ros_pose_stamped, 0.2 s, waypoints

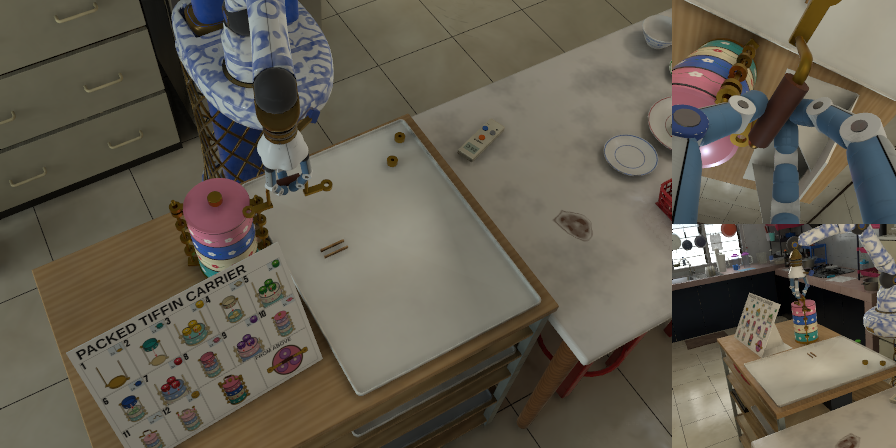R 535 -128 308, 1 0 -100, 100 -8 1, 13, tips 0 -21 148, 8 7 147, -9 7 147. Base. Camera 1308 -420 1419, -49 25 -84, 46 89 -1
pose: {position: {x: 0.5347, y: -0.1281, z: 0.3084}, orientation: {x: 0.735, y: 0.678, z: 0.006, w: 0.002}}
gripper: {position: 0.0129}
thumb: {thumb_x: 0.0000, thumb_y: -0.0212, thumb_z: 0.1477}
index: {index_x: 0.0085, index_y: 0.0071, index_z: 0.1473}
middle: {middle_x: -0.0086, middle_y: 0.0071, middle_z: 0.1471}
base: {forward: 0.0000, left: 0.0000, turn_left: 0.000}

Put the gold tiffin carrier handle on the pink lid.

pose: {position: {x: 0.5122, y: -0.1723, z: 0.3331}, orientation: {x: 0.769, y: 0.639, z: 0.003, w: -0.001}}
gripper: {position: 0.0000}
thumb: {thumb_x: 0.0000, thumb_y: -0.0081, thumb_z: 0.1420}
index: {index_x: 0.0069, index_y: -0.0016, index_z: 0.1446}
middle: {middle_x: -0.0068, middle_y: -0.0016, middle_z: 0.1444}
